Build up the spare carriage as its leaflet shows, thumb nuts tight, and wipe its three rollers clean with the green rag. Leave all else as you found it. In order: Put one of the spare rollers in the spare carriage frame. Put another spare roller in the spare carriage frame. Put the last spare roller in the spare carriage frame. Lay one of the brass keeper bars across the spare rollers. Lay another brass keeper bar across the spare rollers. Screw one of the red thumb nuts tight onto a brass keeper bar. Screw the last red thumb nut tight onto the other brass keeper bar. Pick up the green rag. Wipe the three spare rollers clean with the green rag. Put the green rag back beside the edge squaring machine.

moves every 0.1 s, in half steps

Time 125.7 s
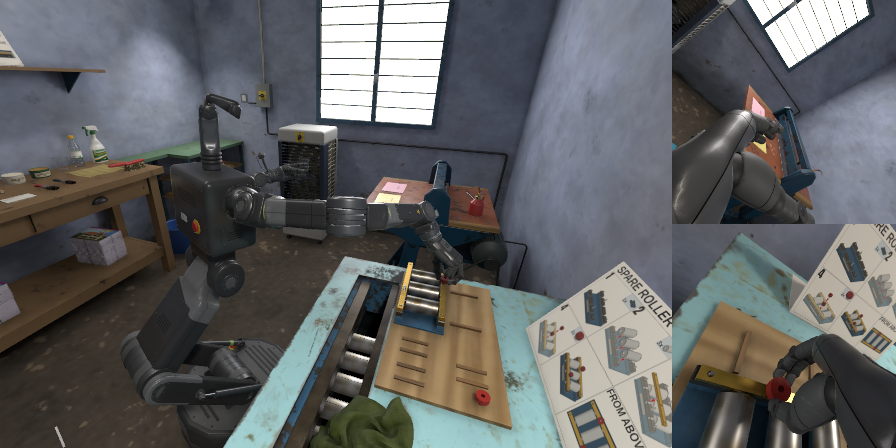C524 R586636454499600500584500445020t515529624i524565625m508563624r491540561l479539555e504569420 L461593618599490492492496400096t515512623i521394624m504394625r487393622l472396602e380663565

Ri496479492m498482492r500500497l500500498
Rt505539481i497480492l500500498
R500496502500516498500t504538482i498481493m497483493r500501498l500501498
R502496502500536498500t504537483m498484493
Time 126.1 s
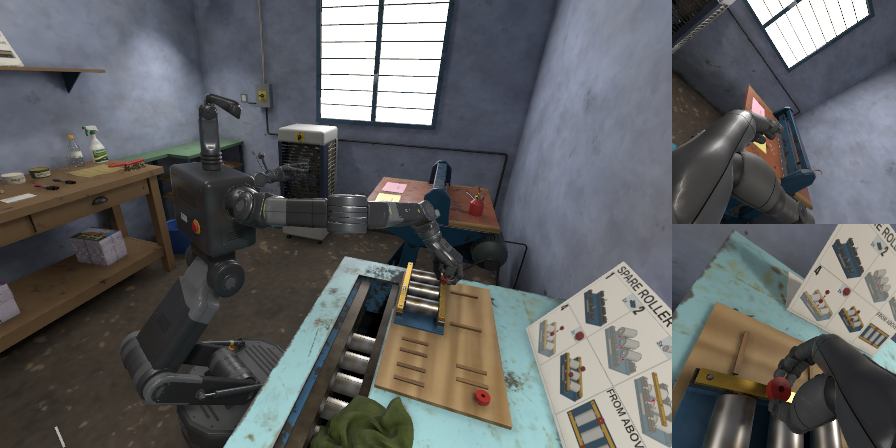C524 R586636455500600500579500439019t514530624i524565625m506563624r491540558l479540552e505568421 L461593618599490492492496400096t515512623i521394624m504394625r487393622l472396602e380663565

R502496502498546500500t505536483r499501499
R500496500498548500500t507535484i497483494m500485493r499501499l500501499
R500496500500550500500t509534485i496485494
R500496498500548500500t511532486i496486495r500501499l500501499
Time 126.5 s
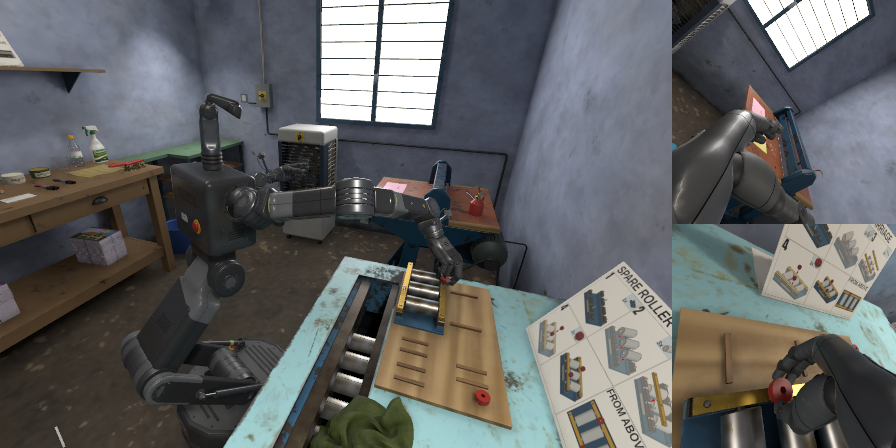C524 R586636455499600500555500416018t507530623i524562624m507565625r490541557l478541551e509563432 L461594618599490493492496400096t515512623i521394624m504394625r487393622l472396602e380663565

R498496498500534500500t514531487i497487495r500502499
Rt516531487
hold
Rt518532487
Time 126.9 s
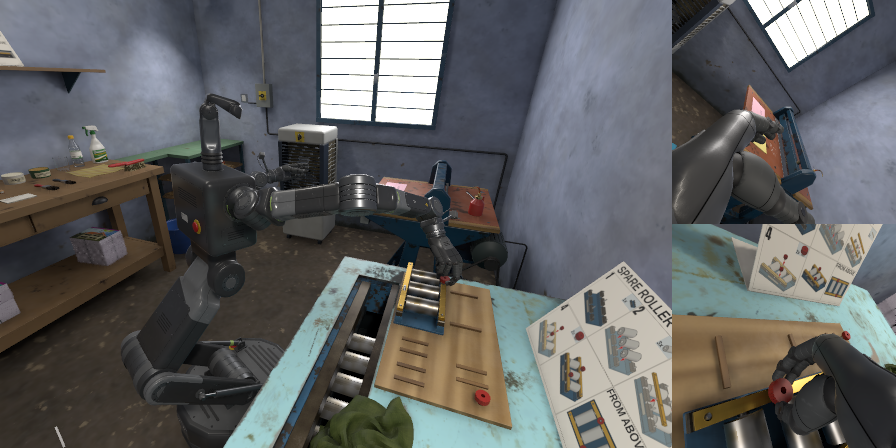C524 R586636455500600500547500412018t506530623i525562624m507565625r490543556l478542551e511562437 L461594618599490492492496400096t515512623i521394624m504394625r487393622l472396602e380663565

Rt515526491i497490497m499487495
Rt506510498i499496499m499495498
Rt499500500i500501500m500501500
Rt500499500m500501500
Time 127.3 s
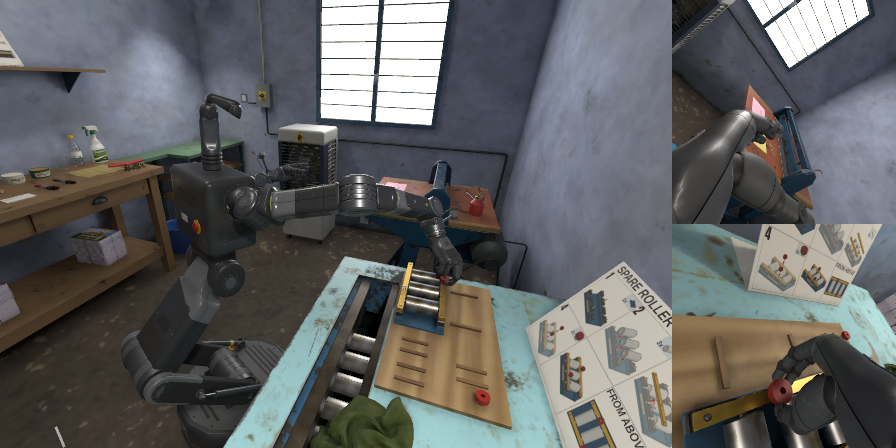C524 R586636455499600500546500411020t506529623i525562625m507565625r490543556l478542551e511562437 L461594618599490492492496400096t515512623i521394624m504394625r487393622l472396602e380663565

Rt500499500i500502500m500502500
Rt500499499i500502500m500502500
Rt501495500i500505500m500505500r500499501l500500501
Rt506489500i499511500m500509500r500498504l500499504
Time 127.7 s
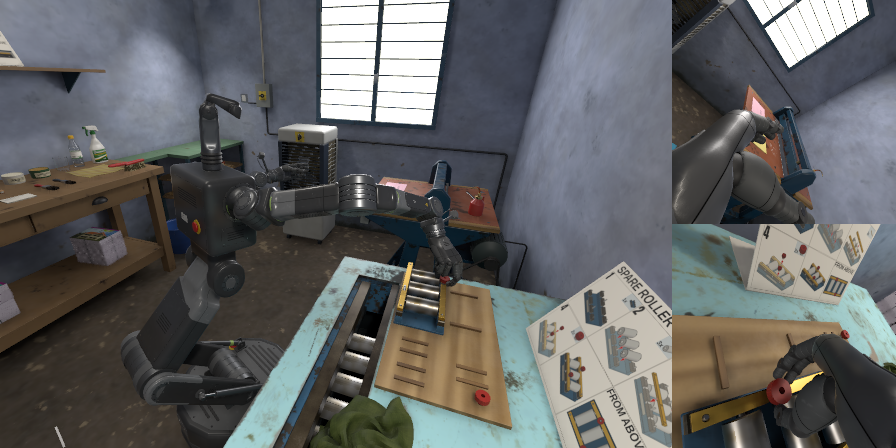C524 R586636455499600500546500411029t506525623i525567625m507570625r490542557l478542551e511562437 L461594618599490492492496400096t515512623i521394624m504394625r487393622l472396602e380663565

Rt507491501m500507500r500499503l500499503
Rt506496501i499506501r500499507l501498505
Rt504500501r500499505l500500503
Rr500499504l500500503
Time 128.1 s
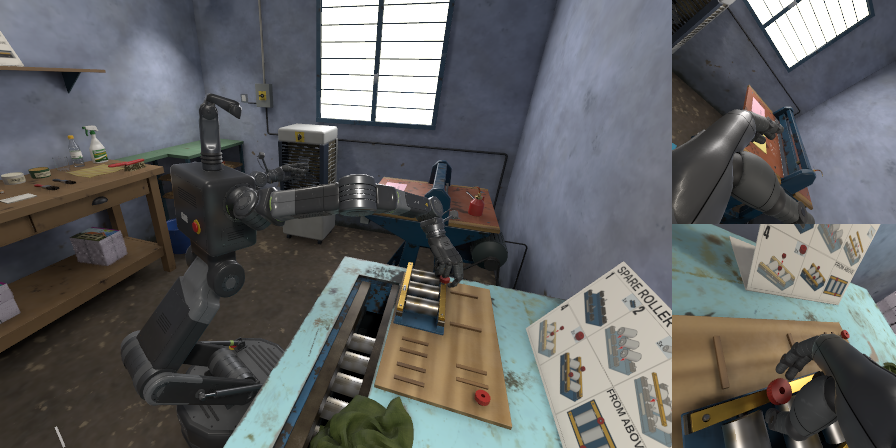C524 R586636455499600500546500411042t514518624i524575626m507575625r490540564l478540557e511562437 L461594618599490492492496400096t515512623i521394624m504394625r487393622l472396602e380663565

Rr500500502l500500502
Rr500500502
hold
Rl501500501
hold
Rl500499501
R498496498l500499501
hold
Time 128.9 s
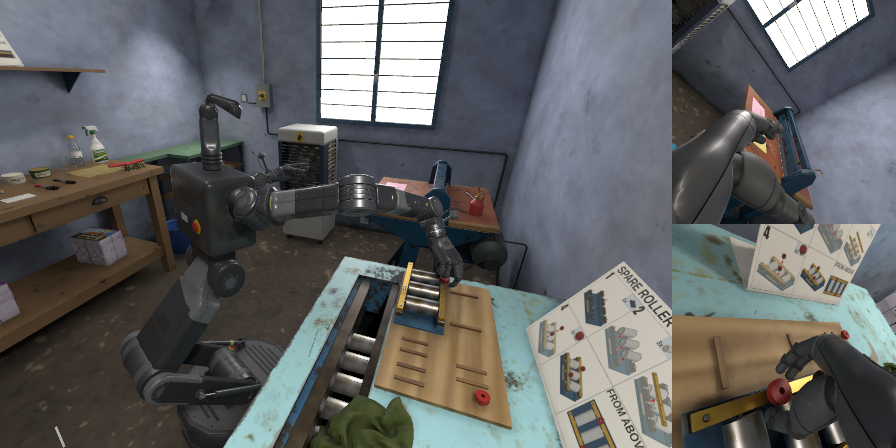C524 R586636455499600500546500411042t515518624i524575626m507575625r490540566l479539560e511562437 L461594618599490492492496400096t515512623i521394624m504394625r487393622l472396602e380663565

hold
hold
R498474500
R497452496
R495434475500496498500
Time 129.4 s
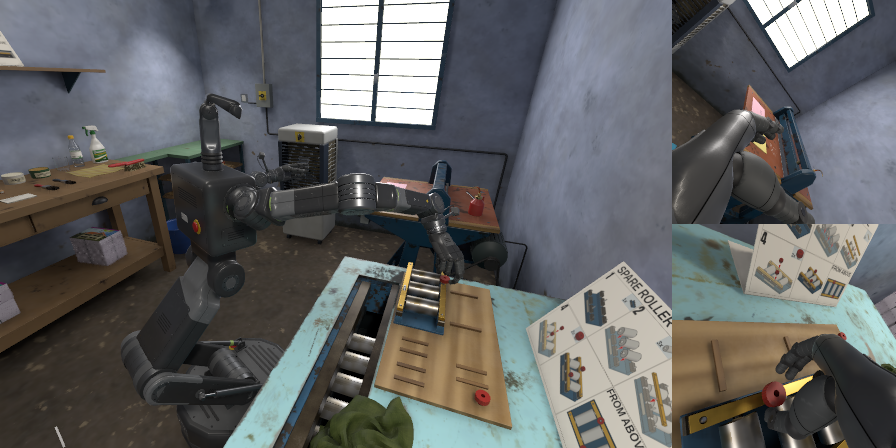C524 R586631454499600500546500411042t515518624i524575626m507575625r490540566l479539560e510561436 L461594618599490492492496400096t515512623i521394624m504394625r487393622l472396602e380663565

R492434445500492500500
R492454414500488500500
R492480396498486500500
R492498396498484500500e464598410
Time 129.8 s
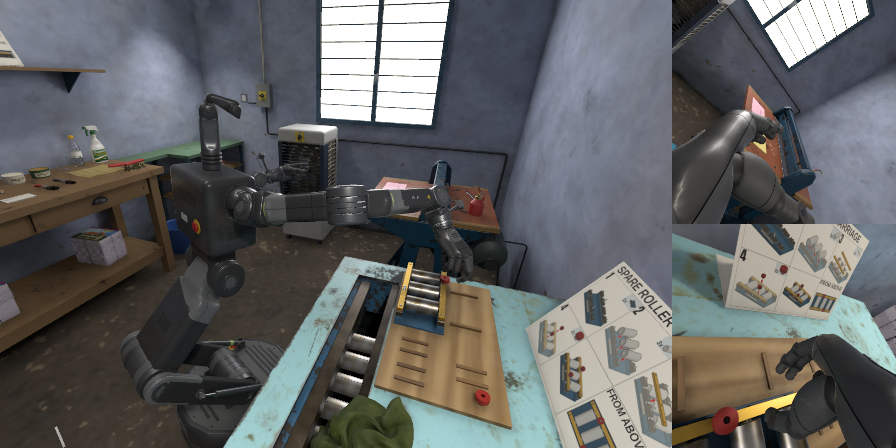C524 R585622438500600500553500415042t515518624i524575626m507575625r490540566l479539560e503565421 L461594618599490492492496400096t515512623i521394624m504394625r487393622l472396602e380663565

R493500406500484500500e470650429
R494500410500486500500e479680463
R493500402498486500500e480656489
R489500390496486501500e475604493
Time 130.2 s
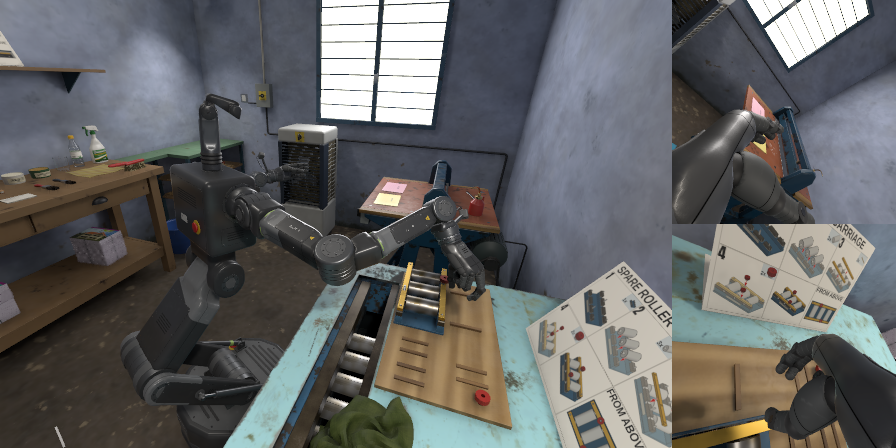C524 R584622418500600501562501422042t515518624i524575626m507575625r490540566l479539560e498597411 L461594618599490492492496400096t515512623i521394624m504394625r487393622l472396602e380663565

R486498385496484499500e475568491
R488498383498484498500e476542489
R490498384498486500500e483528496
R491498388498486500500
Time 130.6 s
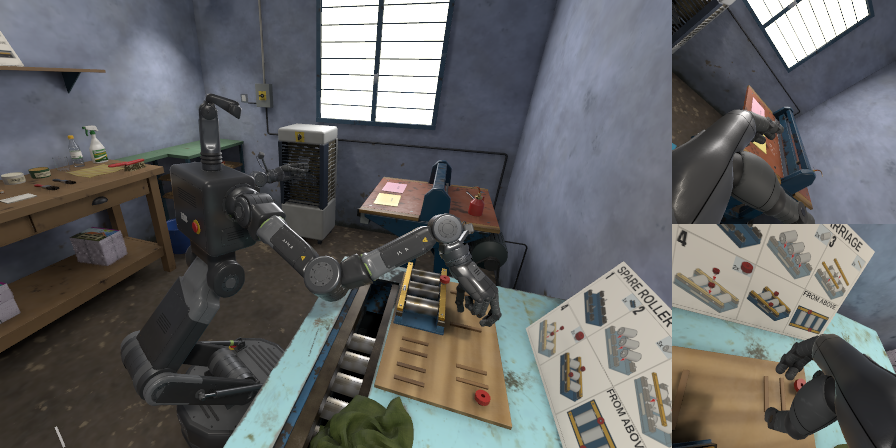C524 R582622395499600501571501429042t515518624i524575626m507575625r490540566l479539560e494608410 L461593618599490492492496400096t515512623i521394624m504394625r487393622l472396602e380663565

R493496390498484500500
R493498390498484498500
R491500390498484498500
R492524408498486498500
